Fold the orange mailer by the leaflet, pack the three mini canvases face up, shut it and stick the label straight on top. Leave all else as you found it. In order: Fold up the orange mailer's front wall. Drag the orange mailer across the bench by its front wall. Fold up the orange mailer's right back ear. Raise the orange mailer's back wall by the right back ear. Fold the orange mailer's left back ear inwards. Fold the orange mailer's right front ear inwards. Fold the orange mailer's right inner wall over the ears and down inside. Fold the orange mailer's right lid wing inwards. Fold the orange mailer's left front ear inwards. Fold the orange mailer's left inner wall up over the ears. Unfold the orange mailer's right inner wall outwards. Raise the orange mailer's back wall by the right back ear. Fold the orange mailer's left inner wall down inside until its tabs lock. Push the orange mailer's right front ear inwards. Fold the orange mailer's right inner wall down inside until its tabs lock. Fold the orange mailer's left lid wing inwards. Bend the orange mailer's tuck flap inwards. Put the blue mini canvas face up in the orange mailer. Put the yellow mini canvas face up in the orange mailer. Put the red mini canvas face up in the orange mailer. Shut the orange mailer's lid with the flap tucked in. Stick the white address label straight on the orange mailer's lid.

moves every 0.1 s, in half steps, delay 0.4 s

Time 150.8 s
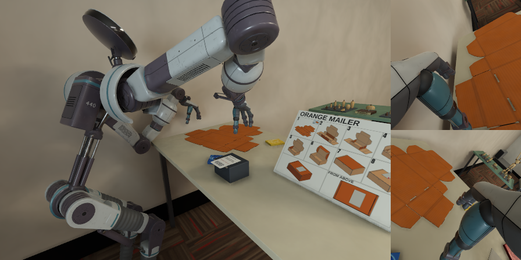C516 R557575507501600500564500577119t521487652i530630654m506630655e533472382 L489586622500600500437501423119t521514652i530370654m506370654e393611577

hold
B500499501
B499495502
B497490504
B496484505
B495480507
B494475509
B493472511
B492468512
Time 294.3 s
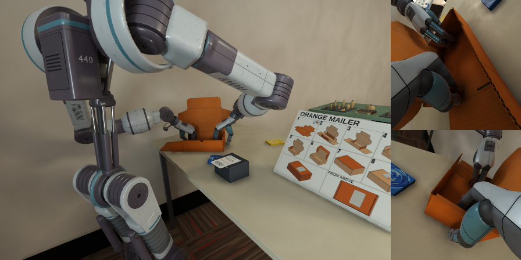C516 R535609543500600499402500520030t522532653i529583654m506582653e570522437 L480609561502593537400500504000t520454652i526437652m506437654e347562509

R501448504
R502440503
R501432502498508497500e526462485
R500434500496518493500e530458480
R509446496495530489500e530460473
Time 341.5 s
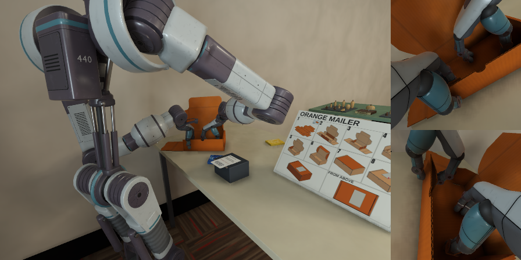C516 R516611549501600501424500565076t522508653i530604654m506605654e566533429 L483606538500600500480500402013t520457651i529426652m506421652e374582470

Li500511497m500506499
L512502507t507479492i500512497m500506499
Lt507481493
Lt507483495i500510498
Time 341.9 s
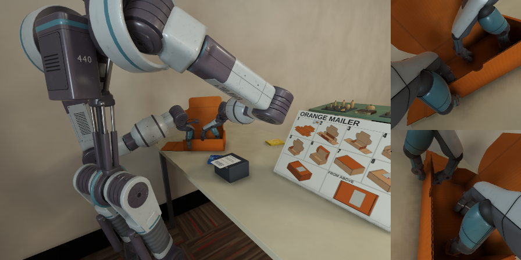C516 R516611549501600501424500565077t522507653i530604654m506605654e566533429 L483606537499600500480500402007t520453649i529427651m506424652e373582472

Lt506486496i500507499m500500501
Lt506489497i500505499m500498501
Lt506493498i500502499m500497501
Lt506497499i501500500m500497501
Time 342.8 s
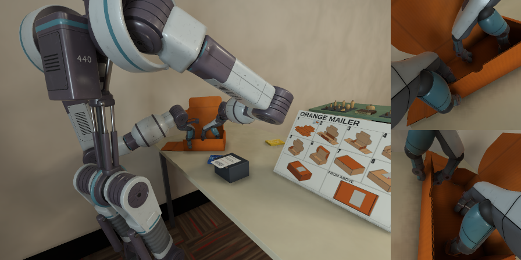C516 R516611549501600502424500565077t521507653i530604654m506605654e566533429 L484606537500600500480500402007t521454651i529427653m506427652e374582473

Lm500500501
hold
Lt499500500
Lm500501500
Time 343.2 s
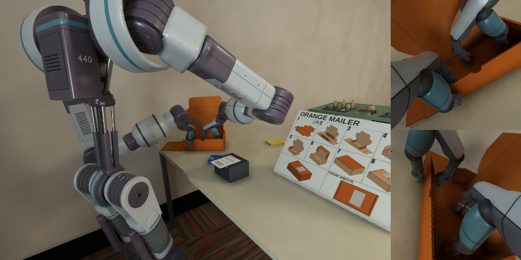C516 R516611549501600501424500565077t521508653i530604654m506605654e566533429 L484606537500600500480500402010t524455652i530426654m506425653e374582473

hold
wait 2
Lt501500500m500499500
Lt500501500i500499500m500498500
Li500498500
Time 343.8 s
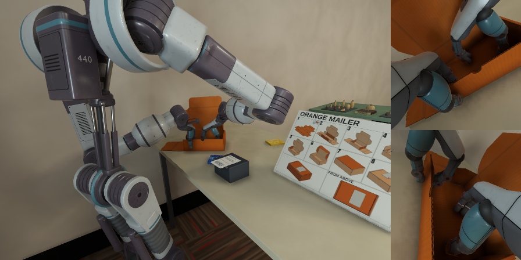C516 R516611549501600501424500565077t521508653i530604654m506605654e566533429 L484606537500600500480500402010t523456653i529426654m506426654e374582473

Lt500502500i500498500m500498500
Lt500503500i500496500m500496500
Lt499508500i500492500m500493500
Lt499512500i500487500m500490500
Lt499514501i500484500m500489501
Lt499512501i500484500m500490501
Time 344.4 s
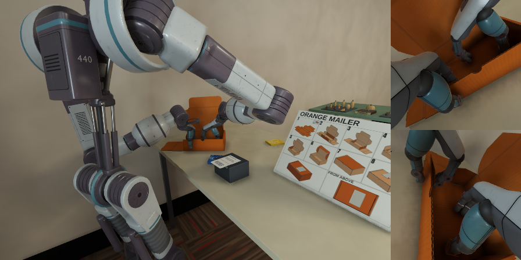C516 R516611549501600501424500565077t521508653i530604654m506605654e566533429 L484606537500600500480500402014t523458653i529423654m506423654e374582473

Li501488499
Lt500504500i500499500
Li500505501
hold
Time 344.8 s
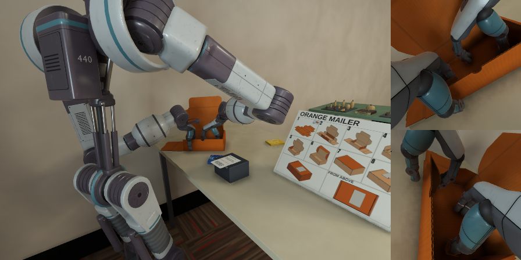C516 R516611549501600501424500565077t521508653i530604654m506605654e566533429 L484606537500600500480500402041t522471653i529408654m506412654e374582473

Lt500501500i500505501
L502502503i500504500
L502488503
L502472503
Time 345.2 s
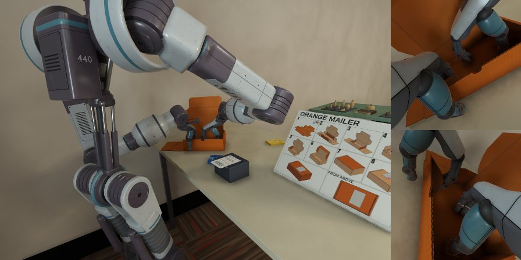C516 R516611549501600501424500565077t521508653i530604654m506605654e566533429 L484606537500600500480500402051t522476653i530403655m506407655e374582473

L502454503i500500499
L502446503i500499500
L497440507e514494522
L489442509499504503500i500499500
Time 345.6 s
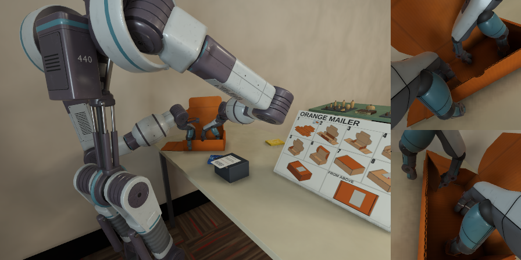C516 R516611549501600501424500565077t521508653i530604654m506605654e566533429 L484604537500600501480501402049t522477653i530407655m506407655e374582473

L477448515501518502500
L465458520501532502500i500501500
L454472525502546499500
L449482531502556499500
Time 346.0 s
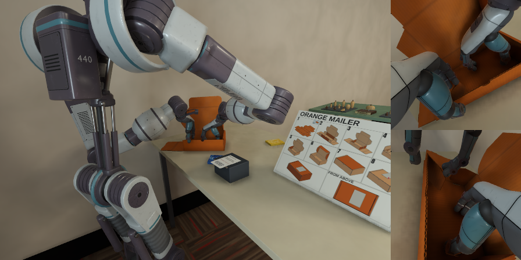C516 R516611549501600501424500565077t521508653i530604654m506605654e566533429 L484592537500600501480501402050t522477653i530406655m506407655e377581475

L444492532502560499500e371450558
L444494534502560496500
L442498536501560494500
L442504536499560496500
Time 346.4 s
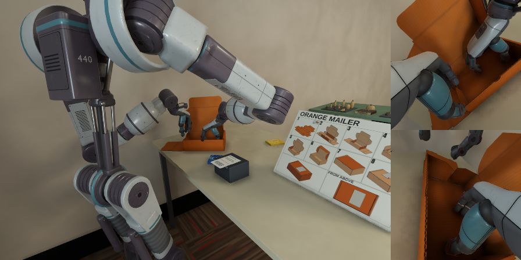C516 R516611549501600501424500565077t521508653i530604654m506605654e566533429 L476583541500600503456503410050t522477653i530407655m506407655e367578483

L443510537499560496500
L444514539498560494500
L445516541498560494500
L447520540498560494500
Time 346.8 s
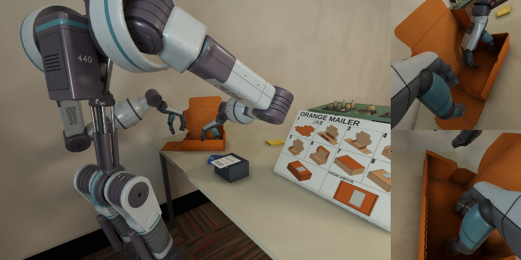C516 R516611549501600501424500565077t521508653i530604654m506605654e566533429 L464581547503600506422506437050t522477653i530407655m506407655e341567495

L452520536498560494500
L460518534496560493500e476446537
L471514529496560493500e502472532
L481512522497556495500
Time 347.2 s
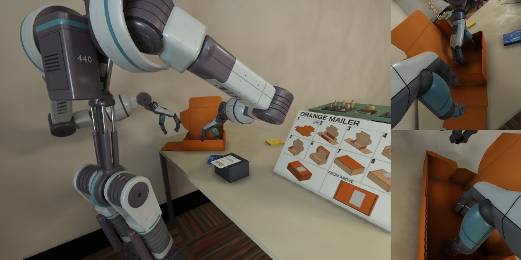C516 R516611549501600502424500565077t521508653i530604654m506605654e566533429 L453584553507600505403508476050t522477653i530407655m506407655e320548506

L490508514496536498500
L498506508
L502506506498502501500
hold
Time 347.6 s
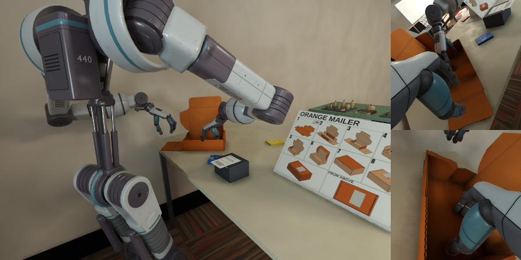C516 R516611549501600502424500565077t521508653i530604654m506605654e566533429 L445586558513599501402512518050t522477653i530407655m506407655e314536514

hold
Li500499500
Lt500504501i500494501m500505497
Lt500515502i497482502m500521485
Lt500527500i494475500m501536461
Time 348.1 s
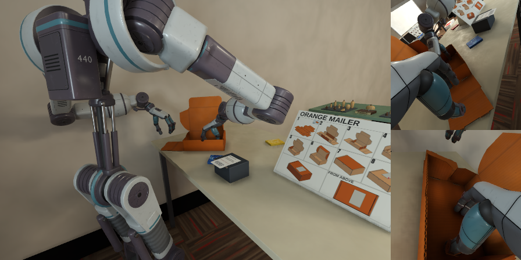C516 R516611549501600502424500565077t522508653i530604654m506605654e566533429 L444586559513599499405513529050t522477653i530407655m506407655e316536516

Lt500530498i493471497m502530450
Lt500523497i495480496m502516457
Lm501503482
Lm501502492
Lm500500496
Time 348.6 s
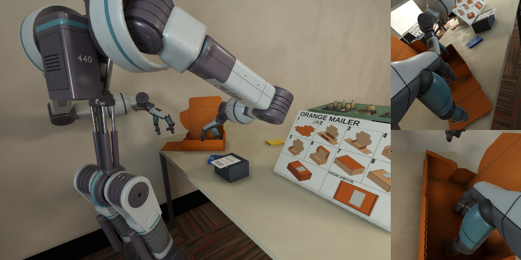C516 R516611549501600501424500565077t522508653i530604654m506605654e566533429 L444587559513599499405513529065t521497655i525386656m507438627e316536516

L502504503498502501500t500495501i500502500
L501510504498508501500t500491501i499505501
L499518506498516501500t500488501i499508502
L497526509498522501500t500489500i500509501
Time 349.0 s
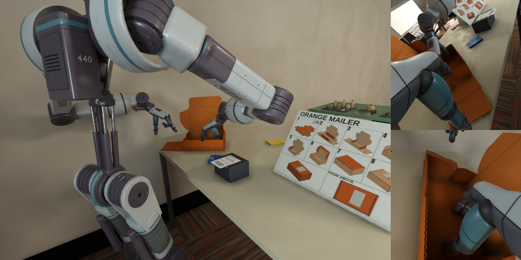C516 R516611549501600501424500565077t522508653i530604654m506605654e566533429 L444587559513599499405513529085t521514652i522370653m509446596e316536516

L496528512498522501500t500489500i500510501
L496530512498522501500t500489500i500510500
L495530510497522502500t500490500i500510500
L498530511497522502500t500490495i500511499
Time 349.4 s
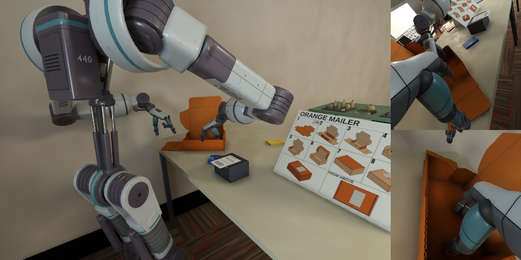C516 R516611549501600502424500565077t521508653i530604654m506605654e566533429 L443588559513599497407513536072t522503653i521377654m508445593e317536517

L498532511498520501500t501489487i500511493
L495534508498522501500t502491487i502511488
L497532507498522501500t502495497i501506496m500500499
L499532506498518501500t500500501i502505489
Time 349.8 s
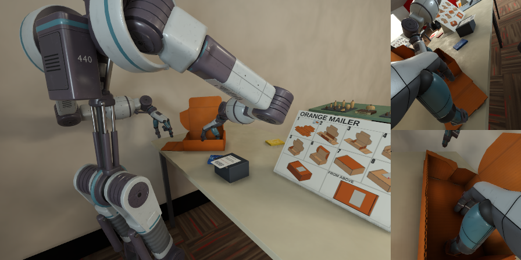C516 R516611549501600502424500565077t521508653i530604654m506605654e566533429 L442594560512599494414513550052t522490653i521391655m508445593e322538519

L499534503499514503500t498500497i500501495
L499530503t500501496
L502524503i500498500
L502520503498500501500t501500498
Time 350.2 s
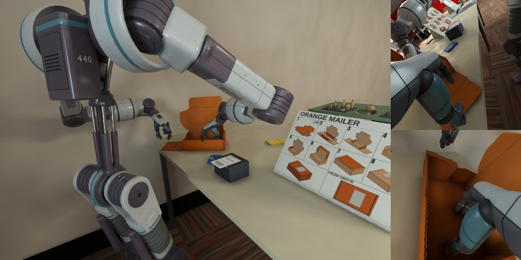C516 R516611549501600502424500565077t522508653i530604654m506605654e566533429 L441600561511599492423514562035t523479643i523403646m508445593e328540522

L502516503
hold
hold
hold
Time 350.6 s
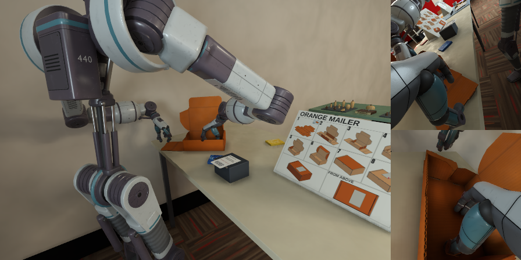C516 R516611549501600501424500565077t521508653i530604654m506605654e566533429 L441605561510599491426513566035t523480640i523404640m508445593e330542522

L503510505
L503516505
L504524502
L504526502
L504526502
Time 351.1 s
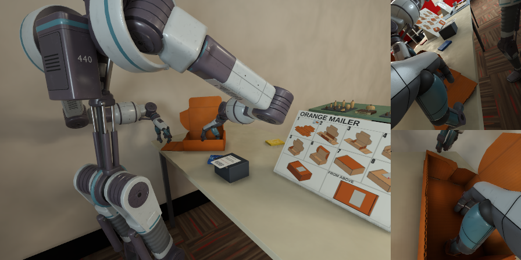C516 R516611549501600501424500565077t521508653i530604654m506605654e566533429 L441606561510599491426513566034t523479638i524404640m508445593e331543522

L503522505
L502518503
L502512503
L502508503
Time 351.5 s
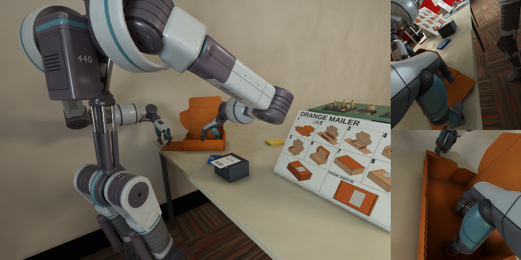C516 R516611549501600501424500565077t521508653i530604654m506605654e566533429 L441610561510599491426513566034t523479638i524404640m508445593e332544521

hold
Lt500501501
hold
L502506503
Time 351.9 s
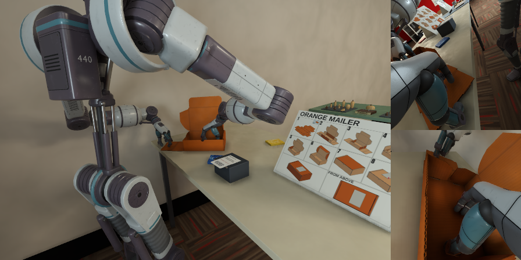C516 R516611549501600501424500565077t521508653i530604654m506605654e566533429 L441613561510599491426513566034t523479638i524404640m508445593e333545520

L502508503
L502512503
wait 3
L507510503
L510508501
L513508501t499502502
L514506500
L516506502
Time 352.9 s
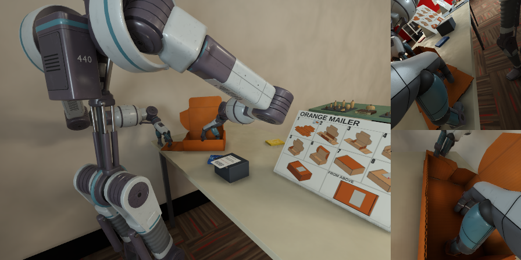C516 R516611549501600502424500565077t521508653i530604654m506605654e566533429 L441613561509599492426512566034t523479638i524404640m508445593e333545520

L516508502
L516508502t499500501
L514506500
L513506501
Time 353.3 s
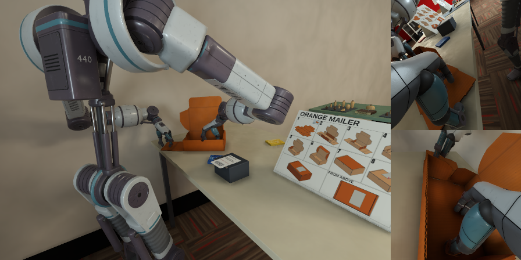C516 R516611549501600502424500565077t521508653i530604654m506605654e566533429 L443613561509599491426512566035t524481639i524404640m508445593e334545521

L510508501t498498500
hold
Lt497497499
Lt496496499
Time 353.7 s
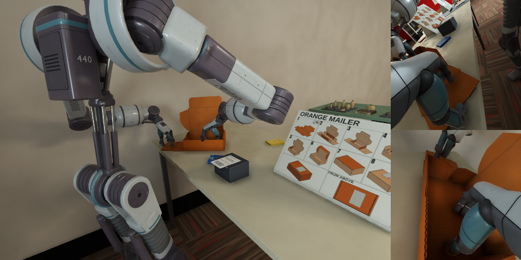C516 R516611549501600502424500565077t521508653i530604654m506605654e566533429 L445612560509599492426512566037t524482640i524404640m508445593e335546521

L508492505
L513482501t496496498
L516476499t496495498
L517474496t495495498
L521470496t494494497
L524468496
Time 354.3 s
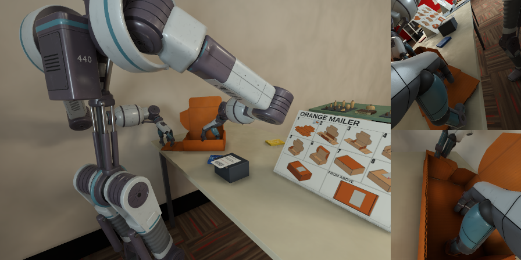C516 R516611549501600502424500565077t521507653i530604654m506605654e566533429 L445611561509599491426512566036t525481640i524404640m508445593e335546521

L526470495t494493497
L527470497
L527472497
L527476497
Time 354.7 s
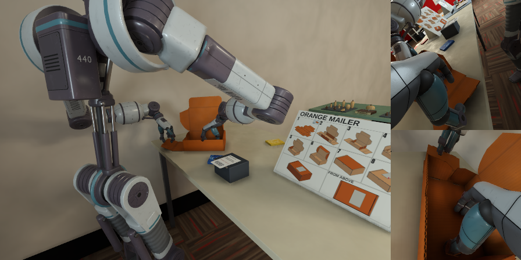C516 R516611549501600502424500565077t521507653i530604654m506605654e566533429 L447604560509599492425512565037t525482640i524404640m508445593e335544522

L529476497
L529476497t499498500
L527488501495496496500t500499500
L524512504492488491500
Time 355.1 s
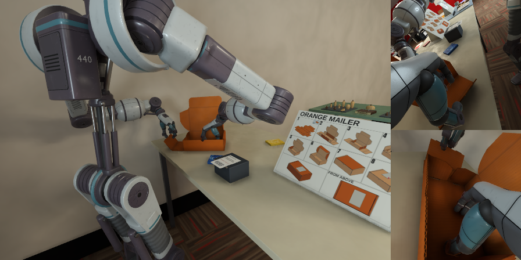C516 R516611549501600502424500565077t521508653i530604654m506605654e566533429 L451597559509599491426513566032t521477638i524404640m508445593e336543524

L520532506488484486500t501500500
L518540505487482484500t501500501
L523522506490478485500
L531492504495474492500t501501501
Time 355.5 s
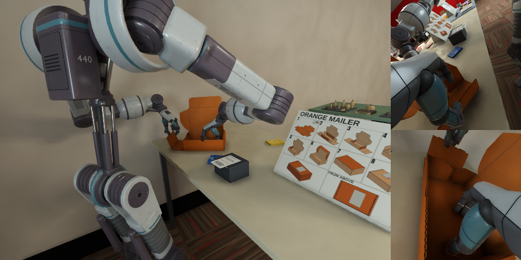C516 R516611549501600502424500565077t521508653i530604654m506605654e566533429 L456593558511599490424515564032t521477638i524404640m508445593e339543526

L537468502501476497500t501500501
L538470496500482500500
L539476494500486500500
R504528499502500499500 L538478492499488498500
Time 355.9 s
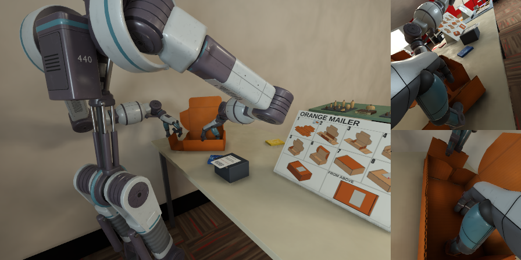C516 R516611549501600501424500565077t521508653i530604654m506605654e566533429 L460597558523596485418527551034t522479638i524404640m508445593e339549520

R506528501 L539482491499488498500
R506532501 L542488491500488500500
R504536499 L546490489500488500500
R504540499 L546494489500488500500t501497499
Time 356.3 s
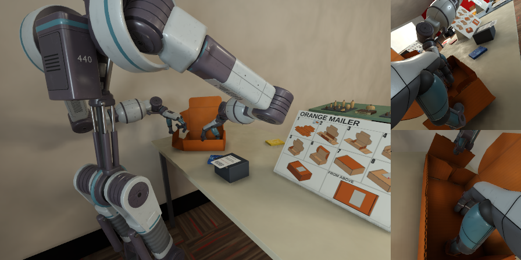C516 R516611549501600502424500565077t521508653i530604654m506605654e566533429 L467590557524596489412527540036t523481639i524404640m508445593e338549519

L554502491499488498500
R506542498 L568510491499486498500
L574520492498486501500
L568524494500486500500
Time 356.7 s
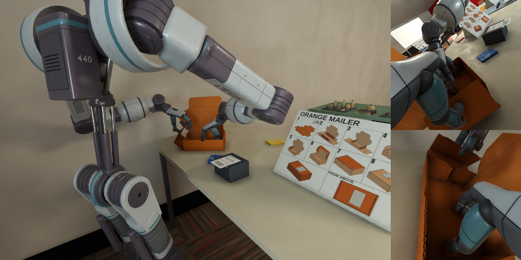C516 R516610550501600502424500565077t523507653i531604654m506605654e566533429 L475586555525596491409527532035t522480639i524404640m508445593e341550520

L547522498500488500500t502500500
L523516502
Lt502502501
Lt501502501
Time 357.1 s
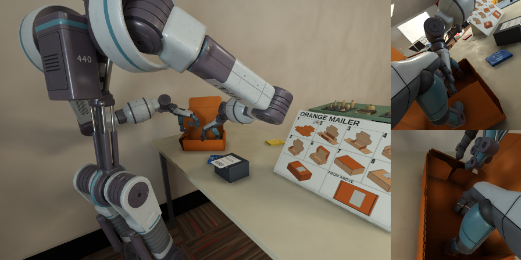C516 R517610550501600502424500565077t523507653i531604654m506605654e565533429 L488587553526596493407527524033t523478638i524404640m508445593e349554519

Lt501503501
Lt500503501
Lt500503501
Lt500503501
Lt500503501
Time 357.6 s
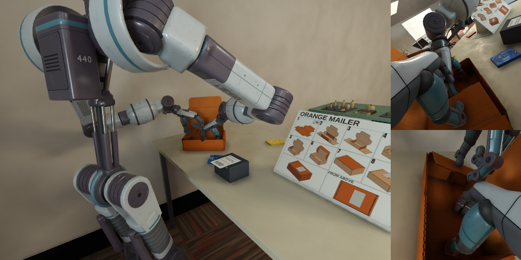C516 R517611550501600502424500565077t523507653i531604654m506606654e565533429 L493589552526596494406527520032t524477638i524404640m508445593e353556518

Lt499503501
Lt499503501
Lt499503501
Lt498503501
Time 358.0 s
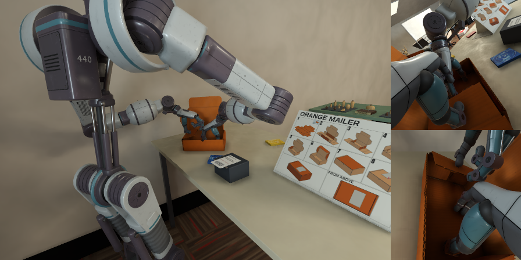C516 R517611550501600502424500565077t523507653i531604654m506606654e565533429 L493589552526596494406527520033t524478638i524404640m508445593e353556518

hold
hold
L486488512t498502500
L466468517
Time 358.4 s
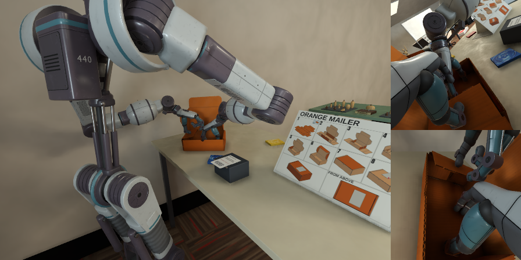C516 R517611550501600502424500565077t523507653i531604654m506606654e565533429 L493589552526596494406527520034t524479639i524404640m508445593e353556518

L445450522499498503500
R503542498 L430446524t499500500
L418452528499500503500t500499500
L410468530499502503500t501498500
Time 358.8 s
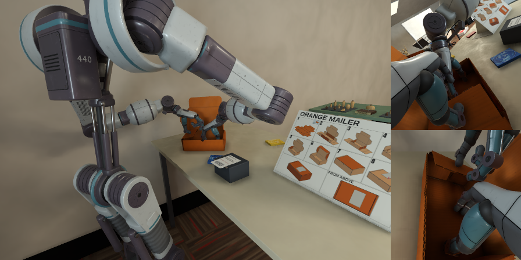C516 R517611550501600502424500565077t523507653i531604654m506606654e565533429 L492588552526596494406527520035t522480639i524404640m508445593e352556518

L403486530499502506500t502498500
L401496531
L412502529498500504500
L425502525
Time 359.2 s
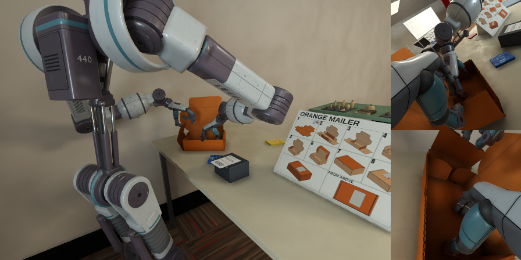C516 R517611550501600502424500565077t523507653i531604654m506605654e565533429 L477576556525597496405526519036t521481639i524404640m508445593e340549521

L447502521501500504500
L462504515
L482506509
L494506509
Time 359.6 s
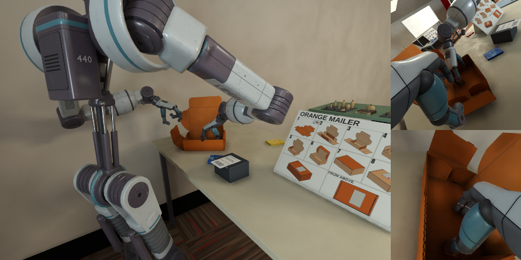C516 R517611550501600502424500565077t523507653i531604654m506605654e565533429 L457574561523597496405524519034t523479639i524404640m508445593e324541519

hold
hold
hold
Lt501503503i500496505m500500505
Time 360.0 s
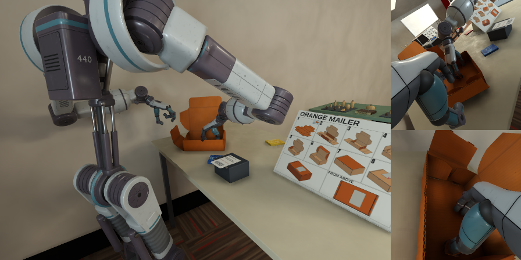C516 R517611550501600502424500565077t523507653i531604654m506605654e565533429 L448574564522598496404522519034t523479639i524404640m508445593e317537517

L503504505498500501500t502512510i501485512m499496525
Lt499523513i503474513m498470551
Lt498528509i505474507m498442553
Lt497522503i506486502m499431534
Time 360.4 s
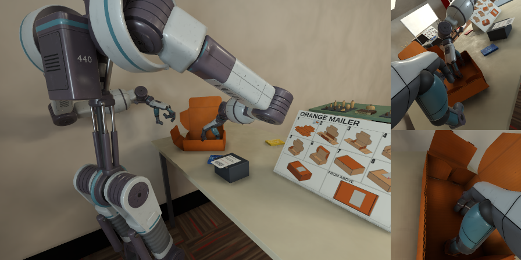C516 R517611550501600502424500565077t523507653i531604654m506605654e565533429 L448574564522598496404522519034t523479639i524404640m508445593e317537517

Lt500512499
Lt500504499i502497500m500476501
hold
hold
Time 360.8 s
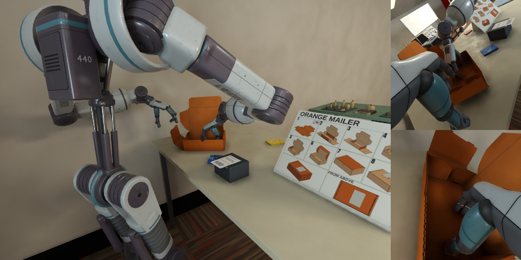C516 R517611550501600502424500565077t523507653i531604654m506605654e565533429 L448574564521598496404522519096t522506653i527375654m506406650e317537517

hold
hold
hold
hold
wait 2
